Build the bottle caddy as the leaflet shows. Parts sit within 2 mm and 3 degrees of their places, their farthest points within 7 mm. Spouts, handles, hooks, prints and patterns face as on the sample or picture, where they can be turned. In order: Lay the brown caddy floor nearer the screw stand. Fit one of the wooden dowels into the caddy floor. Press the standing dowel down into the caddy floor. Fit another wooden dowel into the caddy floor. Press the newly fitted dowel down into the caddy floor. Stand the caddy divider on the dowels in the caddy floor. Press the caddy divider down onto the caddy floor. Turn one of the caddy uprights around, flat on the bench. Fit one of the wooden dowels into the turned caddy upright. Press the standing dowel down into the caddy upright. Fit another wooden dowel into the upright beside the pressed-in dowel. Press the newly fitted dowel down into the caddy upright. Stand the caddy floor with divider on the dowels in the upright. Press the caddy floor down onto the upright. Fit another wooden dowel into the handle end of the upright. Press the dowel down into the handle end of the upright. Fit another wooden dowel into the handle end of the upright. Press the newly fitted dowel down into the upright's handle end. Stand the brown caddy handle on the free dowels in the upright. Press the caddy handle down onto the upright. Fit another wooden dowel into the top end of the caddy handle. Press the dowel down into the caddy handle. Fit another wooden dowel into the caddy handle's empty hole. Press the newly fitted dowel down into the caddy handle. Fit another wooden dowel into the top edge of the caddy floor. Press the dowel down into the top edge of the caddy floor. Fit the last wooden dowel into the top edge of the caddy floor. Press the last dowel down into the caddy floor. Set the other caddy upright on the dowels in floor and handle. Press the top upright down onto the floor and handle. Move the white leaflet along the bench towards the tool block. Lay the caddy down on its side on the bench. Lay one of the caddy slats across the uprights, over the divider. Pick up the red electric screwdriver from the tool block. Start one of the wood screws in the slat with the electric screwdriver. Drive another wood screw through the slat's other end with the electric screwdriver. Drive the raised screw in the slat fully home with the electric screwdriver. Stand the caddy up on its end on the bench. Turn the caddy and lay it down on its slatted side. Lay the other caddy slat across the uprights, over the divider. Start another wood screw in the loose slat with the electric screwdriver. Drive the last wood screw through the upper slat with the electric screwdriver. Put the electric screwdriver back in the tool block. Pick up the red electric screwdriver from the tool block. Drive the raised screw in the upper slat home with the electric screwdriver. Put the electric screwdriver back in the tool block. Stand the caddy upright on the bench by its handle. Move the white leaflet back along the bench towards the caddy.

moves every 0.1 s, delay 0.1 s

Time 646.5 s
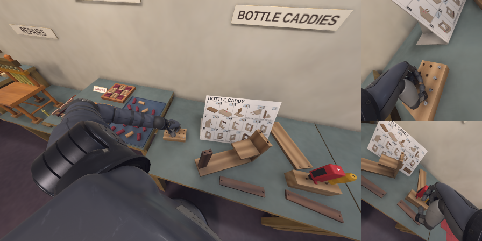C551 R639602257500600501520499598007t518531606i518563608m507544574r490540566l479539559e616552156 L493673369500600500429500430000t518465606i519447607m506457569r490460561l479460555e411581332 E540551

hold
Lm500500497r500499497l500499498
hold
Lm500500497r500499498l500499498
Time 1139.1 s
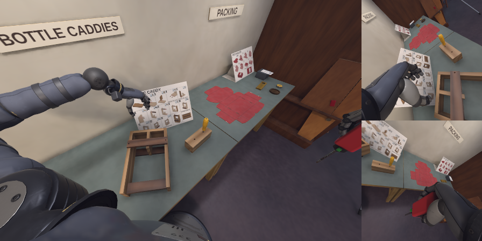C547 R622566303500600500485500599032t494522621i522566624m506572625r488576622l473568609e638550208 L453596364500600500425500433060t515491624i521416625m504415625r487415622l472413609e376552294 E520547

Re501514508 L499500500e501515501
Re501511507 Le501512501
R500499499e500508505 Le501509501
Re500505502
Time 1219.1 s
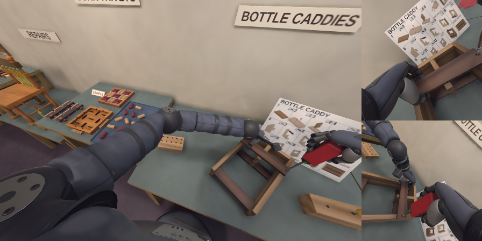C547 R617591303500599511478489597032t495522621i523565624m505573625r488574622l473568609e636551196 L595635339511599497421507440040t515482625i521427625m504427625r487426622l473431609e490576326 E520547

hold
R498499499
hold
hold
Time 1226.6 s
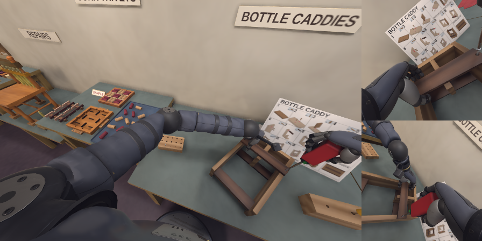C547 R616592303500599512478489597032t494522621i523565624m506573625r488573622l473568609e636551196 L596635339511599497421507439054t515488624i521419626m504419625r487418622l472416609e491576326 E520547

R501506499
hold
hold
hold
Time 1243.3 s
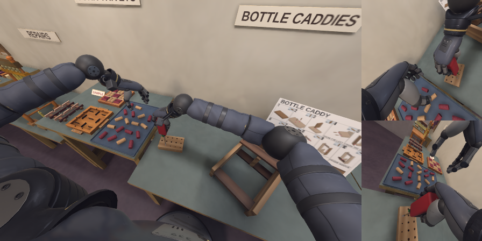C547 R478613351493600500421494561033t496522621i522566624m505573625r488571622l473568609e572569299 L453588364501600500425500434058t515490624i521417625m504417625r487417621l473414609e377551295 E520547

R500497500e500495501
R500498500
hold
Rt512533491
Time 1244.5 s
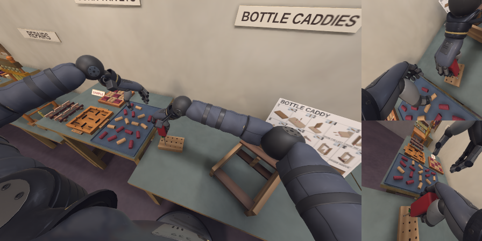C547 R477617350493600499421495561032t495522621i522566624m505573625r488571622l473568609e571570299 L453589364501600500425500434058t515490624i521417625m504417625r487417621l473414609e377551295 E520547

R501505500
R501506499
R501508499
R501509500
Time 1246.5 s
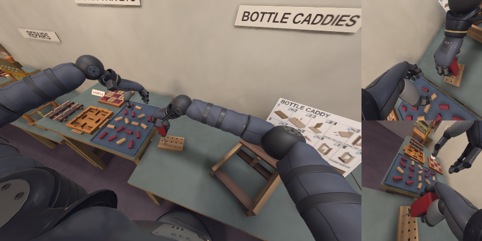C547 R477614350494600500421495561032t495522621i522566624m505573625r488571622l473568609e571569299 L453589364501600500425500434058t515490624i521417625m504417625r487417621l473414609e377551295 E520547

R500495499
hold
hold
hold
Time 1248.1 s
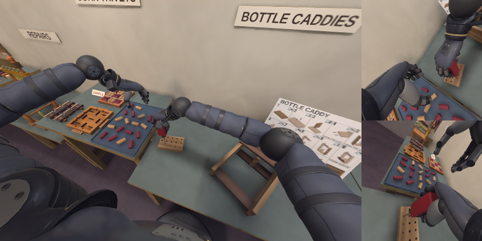C547 R477617351493600500421494560032t494523621i522565624m505573625r488572622l473568609e570571299 L453589364501600500425500434058t515490624i521417625m504417625r487417621l473414609e377551295 E520547

hold
hold
hold
hold
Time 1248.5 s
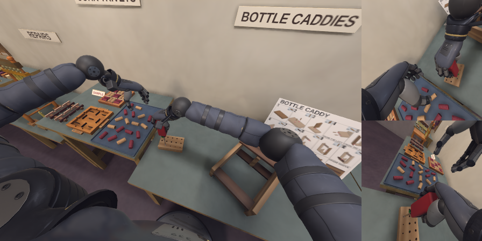C547 R477617351493600500420494560031t493523620i523565624m505573624r488572622l473568609e570571299 L453589364501600500425500434058t515490624i521417625m504417625r487417621l473414609e377551295 E520547

hold
Rt516532493i498486495
hold
hold
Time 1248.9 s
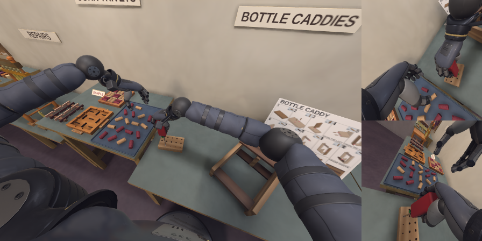C547 R477617351493600500420494560031t493523620i523565623m505573624r488572622l473568609e570571299 L453589364501600500425500434058t515490624i521417625m504417625r487417621l473414609e377551295 E520547

R501507500
R501505500
R501502499e502498500
R501498499e502495501
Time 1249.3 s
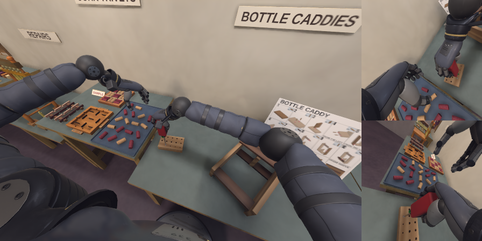C547 R477617350493600500420495560032t493522621i523565624m505573624r488571622l473568609e570570299 L453589364501600500425500434058t515490624i521417625m504417625r487417621l473414609e377551295 E520547

R501494500
R500491500
R500489499
R500491499
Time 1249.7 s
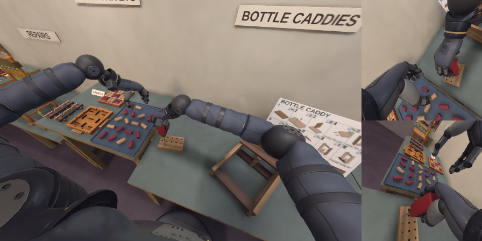C547 R477614350493600499421495561032t495522621i523565624m505573624r488571622l473568609e571568299 L453588364501600500425500434058t515490624i521417625m504417625r487417621l473414609e377551295 E520547

R501493499
R500496500
hold
hold
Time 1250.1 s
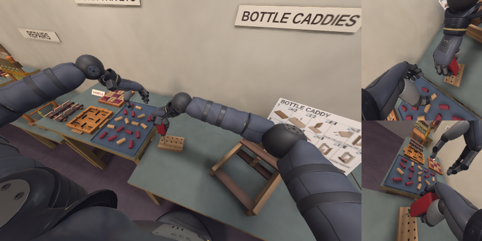C547 R477613350493600499421495561032t495522621i523565624m505573624r488571622l473568609e571568299 L453588364501600500425500434058t515490624i521417625m504417625r487417621l473414609e377551295 E520547

hold
hold
hold
R501502499
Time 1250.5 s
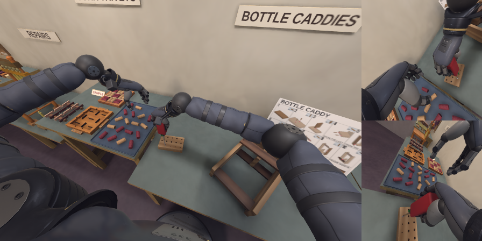C547 R477613350493600499421495561032t495522621i523565624m505573624r488571622l473568609e571568299 L453588364501600500425500434058t515490624i521417625m504417625r487417621l473414609e377551295 E520547

R502505499501501500500
R502507499
R501508499501500500500
R501507500
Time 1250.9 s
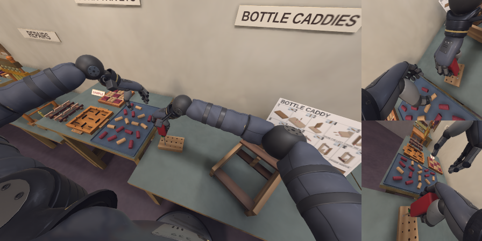C547 R477616350493600500421495561032t495522621i523565624m505573624r488571622l473568609e571569299 L453588364501600500425500434058t515490624i521417625m504417625r487417621l473414609e377551295 E520547

R501505500
R501504500t513533491i498484495m500486496
R500506499
R500508499
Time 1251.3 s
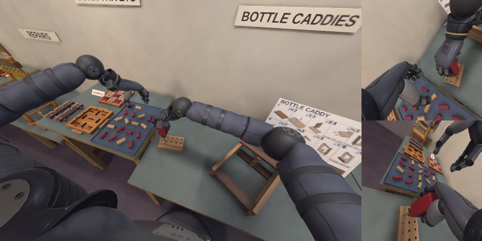C547 R477617351493600501421494561032t494522621i523565624m506573625r488571622l473568609e571570299 L453588364501600500425500434058t515490624i521417625m504417625r487417621l473414609e377551295 E520547

R501509500
hold
hold
hold
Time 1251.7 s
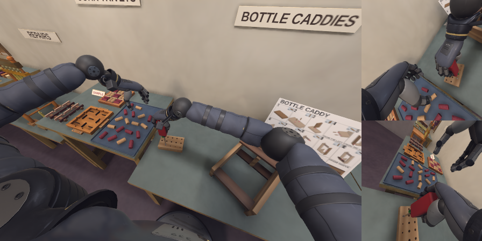C547 R477617351493600501421493561031t493523620i523565624m506573625r488572622l473568609e571571299 L453588364501600500425500434058t515490624i521417625m504417625r487417621l473414609e377551295 E520547

hold
Rt517532493r500498500
hold
hold
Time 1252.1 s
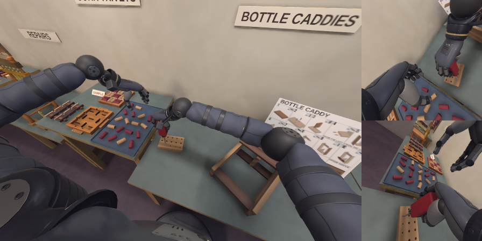C547 R477617351493600502421493561031t493523620i523565624m506573625r488571622l473568609e571571299 L453588364501600500425500434058t515490624i521417625m504417625r487417621l473414609e377551295 E520547

hold
hold
R501507500
R501506500
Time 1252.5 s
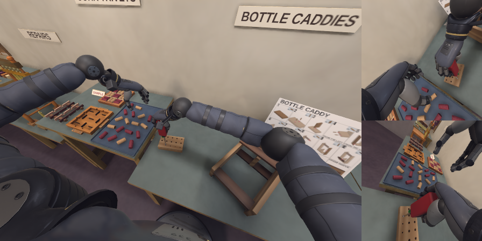C547 R477617351493600501421494561031t493523621i523565624m506573625r488571622l473568609e571570299 L453588364501600500425500434058t515490624i521417625m504417625r487417621l473414609e377551295 E520547

R501503500
R501500500
R501496499
R501493499
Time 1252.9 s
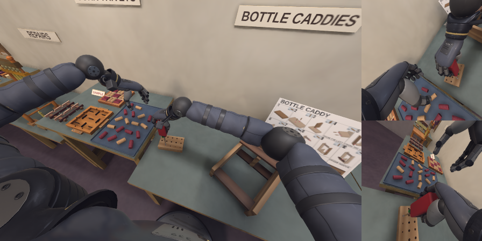C547 R478616350494600501421495561032t495522621i523566624m506573625r488571622l473568609e572570299 L453588364501600500425500434058t515490624i521417625m504417625r487417621l473414609e377551295 E520547

R500490500
R500489499
R500492499
R500495500
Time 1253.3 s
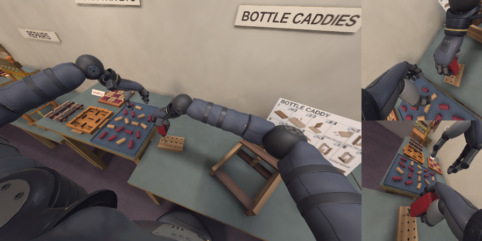C547 R478613350493600500421494561033t496522622i523566624m506573625r488571622l473568609e572568299 L453588364501600500425500434058t515490624i521417625m504417625r487417621l473414609e377551295 E520547

hold
hold
hold
hold
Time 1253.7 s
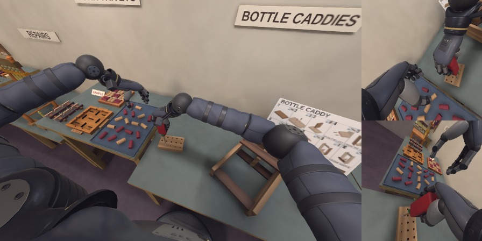C547 R478613350493600500421495561033t496522622i523566624m506573625r488571622l473568609e572568299 L453588364501600500425500434058t515490624i521417625m504417625r487417621l473414609e377551295 E520547

hold
R500496499
R500493499
R500488499t513533491i498484494
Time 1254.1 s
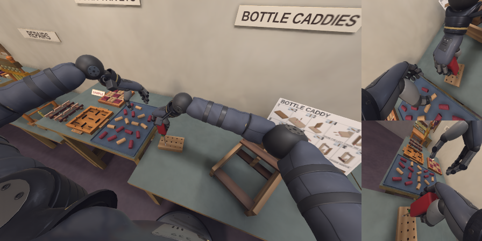C547 R478612350493600500421494561033t496522622i523566624m506573625r488571622l473568609e572568299 L453588364501600500425500434058t515490624i521417625m504417625r487417621l473414609e377551295 E520547

R501486498e503490501
R501487498e502487502
R500491499e502489501
R500495500e500494501
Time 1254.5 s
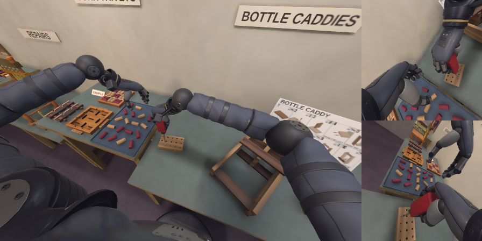C547 R478607350493600501421494561032t495522621i522566624m506573625r488571622l473568609e572564300 L453589364501600500425500434058t515490624i521417625m504417625r487417621l473414609e377551295 E520547

Re501497500
hold
hold
R505497499
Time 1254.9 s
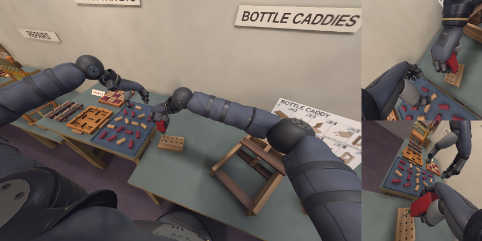C547 R478607350493600500421494561032t495522621i522566624m506573625r488571622l473568609e572563300 L453589364501600500425500434058t515490624i521417625m504417625r487417621l473414609e377551295 E520547

R511495499500501500500 L501500499t500495500i500504500m500504500r501504500l500503500
R522491499t512533491r501498500 L505501498500501500500t500494500i500505500m500505500r501505500l500510500
R532487498501502500500 L510503496500504500500i500505500m500505500r500505500
R540484498501502500500 L520506493500508501500t500496500i500505500m500505500r500505500l500503500
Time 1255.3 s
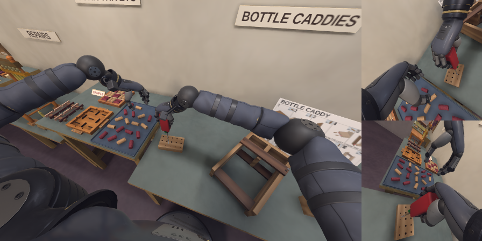C547 R486604349493600501422494562032t495522621i522565624m506573625r488571622l473568609e581562298 L455589363501600500423500436049t516485624i521421625m504421625r488421621l473423610e378551296 E520547

R546483497500502499500e537488488 L529509490500512501500t499496500i500505500m500505500r500505500l500501500
R549482497500503499500 L536512487500515500500i500504500l500501500
R549482497500503500500 L540514485500517499500t499500500i500501500m500501500
R548483497500503500500 L542514485501518500500t500495500i500503500m500502500e516503525
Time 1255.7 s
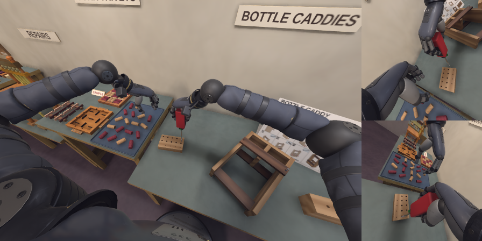C547 R506596348494600502425494565032t494522621i522565624m506573625r488571622l473568609e597558292 L469594358500600500412500453041t515482624i521426625m504426625r488426621l472424610e382553304 E520547

R549484497500503499500 L542514485501519500500t500498500i500501500m500501500e519503526
R549484497501503499500 L542514485501518499500t501495500i500503500m500502500e523505527
R549484497501504499500 L542515484500518499500t501500500i500499500m500499500e525508527
R549484497500504499500 L542515484500518500500t500501500i500499500m500499500e526507527
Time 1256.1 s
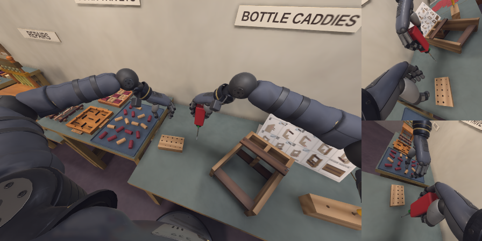C547 R527590347495600503428494569032t494522621i522565624m506573625r488571622l473568609e611556282 L487601352500600500402501479036t515478624i521428625m504427625r488426621l472424610e391555315 E520547

R550485497500504499500 L542515485501518500500t500501500m500499500
R550486498500505499500 L542515485501518499500
R550487497500505499500e524493472 L542516485501518499500
R549490496500506500500 L542516485501518499500
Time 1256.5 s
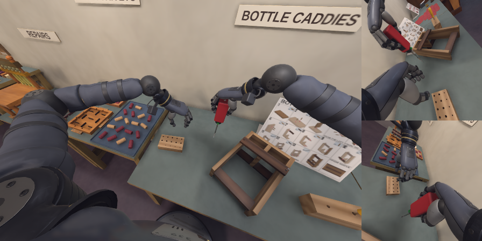C547 R549585346496600504433494574032t494522621i522565624m506573625r488571622l473568609e622554271 L506607346501600501400501506038t515480624i521427625m504426625r488426621l472424610e405559326 E520547

R550492496501506500500 L542517484501518500500
R550496496500507499500 L542518484501518500500
R550497496500507499500 L542518485501518499500
R545499496500507499500 L541519485501518499500
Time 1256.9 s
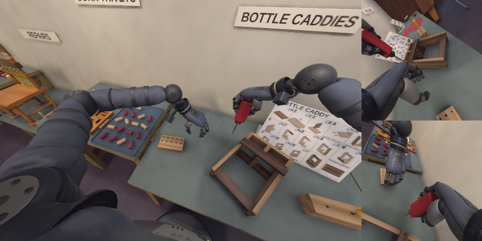C547 R570583345497600505441494580032t494522621i522565624m506573625r488571622l473568609e629554259 L524616339502600502406501533038t515480624i521427625m504426625r488426621l472424610e423565335 E520547

R538500496500506499500 L541521485501518500500
R526500497501504499500 L541523485501518500500
R515500498501503499500e504497491 L541524484501518499500e550514504
R506499499 L541525485501518499500
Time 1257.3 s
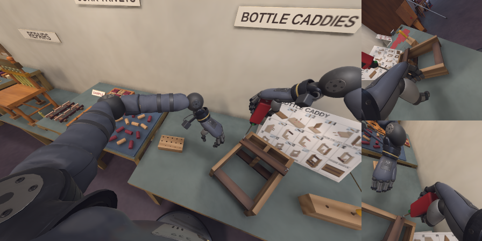C547 R582584344498600506446494584032t494522621i522565624m506573625r488571622l473568609e632554252 L542625333502600503418501557038t515480624i521427625m504426625r488426621l472424610e444572338 E520547

R501498500 L541525486501518499500
L537524486501516500500
L531521488501514500500
L521515492501510499500
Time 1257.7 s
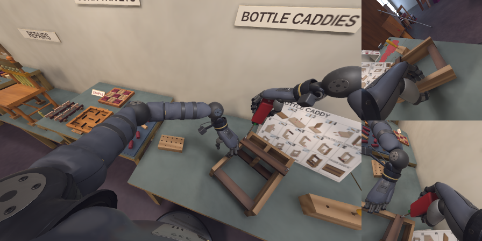C547 R583584344498600506447494584032t494522621i522565624m506573625r488571622l473568609e633554252 L558635327503600503434500575038t515480624i521427625m504426625r488426621l472424610e466578335 E520547

L513509495501506499500
L505503498
hold
hold
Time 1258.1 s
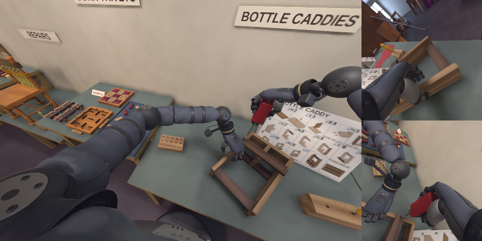C547 R583584344498600506447494584032t494522621i522565624m506573625r488571622l473568609e633554252 L561638326504600503438500579038t515480624i521427625m504426625r488426621l472424610e471579333 E520547

hold
hold
Rt514533491m498486495r500497499 L500502500
L500506500
L501511499
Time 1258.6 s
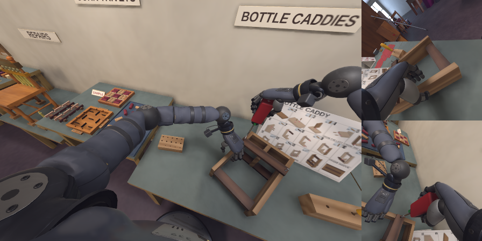C547 R583584344498600506447494584032t495522621i522565624m505573625r488570622l473568609e633554252 L561639326504600503438500579038t515480624i521427625m504426625r488426621l472424610e471580333 E520547

L501515499e504504498
L501517500
L501516500
L500513499
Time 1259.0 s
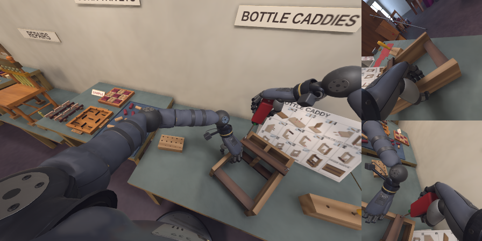C547 R583583344498600506447494584032t495522621i522565624m505573625r488570622l473568609e633554252 L562646326504600503438500579038t515480624i521427625m504426625r488426621l472424610e472582331 E520547

L500509500
hold
hold
hold
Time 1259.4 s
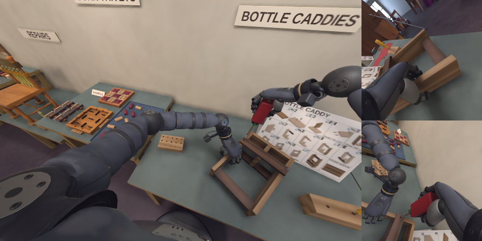C547 R583583344498600506447494584032t495522621i522565624m505573625r488570622l473568609e633554252 L562648326504600503438500579038t515480624i521427625m504426625r488426621l472424610e473584331 E520547

L499500500t500495500i500505500m500505500r500505500l500504500
hold
Li500505500m500505500r500505500l500504500
Lt500496500i500505500m500505500r500505500l500504500
Lt500496500i500505500m500505500r500505500l500505500
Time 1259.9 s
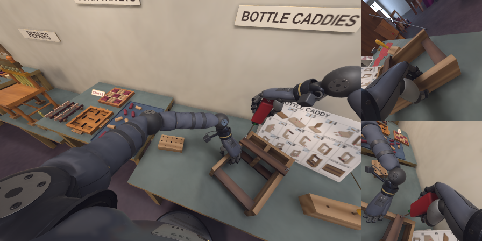C547 R583583344498600506447494584032t495522621i522565624m505573625r488570622l473568609e633554252 L562648326504600503438500579027t515474624i521433625m504432625r488432621l472429610e473584331 E520547

Li500505500m500505500r500505500l500505500
Lt500496500i500505500m500505500r500505500l500506500
Lt499496500i500505500m500505500r500505500l500506500
Lt499496500i500501500m500501500r500505500l500506500
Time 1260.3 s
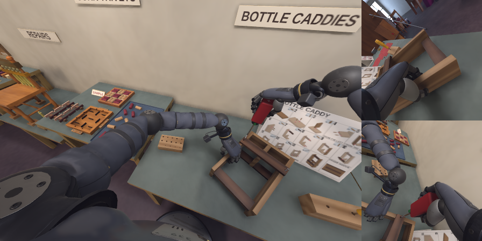C547 R583583344498600506447494584032t495522621i522565624m505573625r488570622l473568609e633554252 L562648326504600503438500579017t515470624i521438626m504438626r488438622l472436610e473584331 E520547

Lt500496500r500499500l500506500
Lt500496499i500504499m500502499r500501500l500505500
Lt501490497i500508498m500505499r500502499l501502499
Lt502484495i499511497m500506498r500503499l501503499
Rt512533491m500486495r501499500 Lt502483494r500503499l501503499
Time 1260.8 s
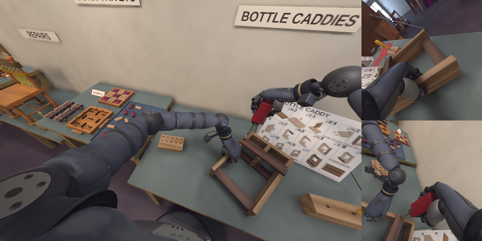C547 R583583344498600506447494584032t495522621i522565624m505573625r488570622l473568609e632554252 L562648326504600503438500579013t515468624i521440626m504439626r487439622l472440609e473584331 E520547

Lt502483494i499511497m501506498l501502500
hold
hold
R499500500 Ll500503499
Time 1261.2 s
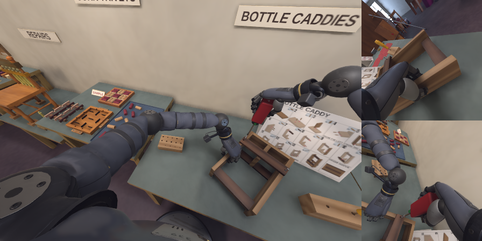C547 R583583344498600506447494584032t494522621i522565624m506573625r488571622l473568609e633554252 L562648326504600503439500579013t515468624i521440626m504440626r487439622l472440610e473584331 E520547

R499502501499499500500
R499505501
R499506501
R500505501
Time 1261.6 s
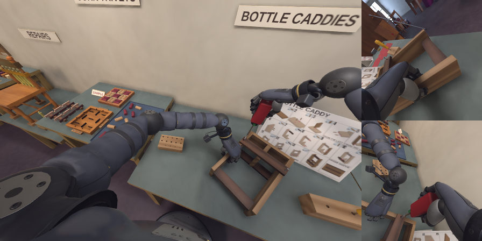C547 R583586344498600505446495584032t494522621i522565624m506573625r488571622l473568609e632555253 L562648326504600503439500579013t515468624i521440626m504440626r487439622l472441609e473584331 E520547

R500503500
hold
Rt514532492r500497499
hold
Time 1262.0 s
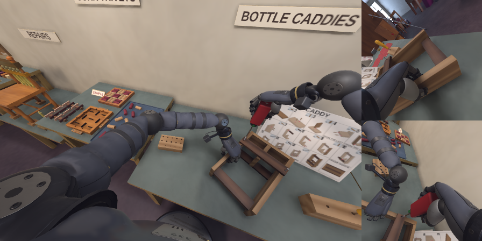C547 R583587344498600505446495584032t494522621i522565624m506573625r488571622l473568609e632555253 L562648326504600503439500579013t515468624i521440626m504440626r487440622l472441609e473584331 E520547

hold
hold
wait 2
R499499500500500501500
hold
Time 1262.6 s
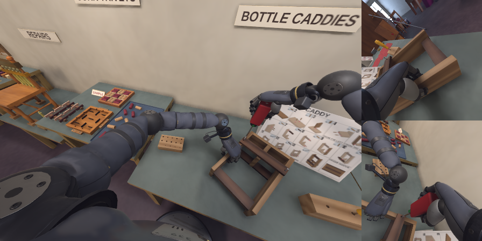C547 R583587344498600505446495584032t494522621i522565624m506573625r488570622l473568609e632555253 L562648326504600503439500579013t515468624i521440626m504440626r487440622l472441609e473584331 E520547

R499499500500500500500
R498500499
R498501499
R499502499501500500500
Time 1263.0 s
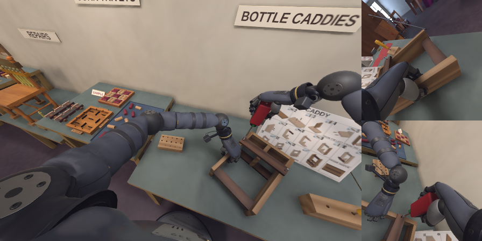C547 R583587344497600505446494584032t494522621i522565624m506573625r488570622l473568609e632556252 L562648326504600503439500579013t515468624i521441626m504440626r487440622l472441609e473584331 E520547

R499502500
R499501500
hold
hold
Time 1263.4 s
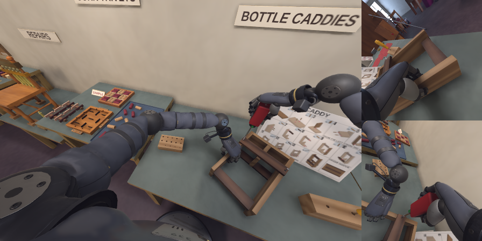C547 R583588344497600506446494584032t494522621i522565624m506573625r488570622l473568609e632556252 L562648326504600503439500579013t515468624i521441626m504440626r487440622l472441609e473584331 E520547

hold
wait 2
R498499500
Lm500505498l502502499
hold
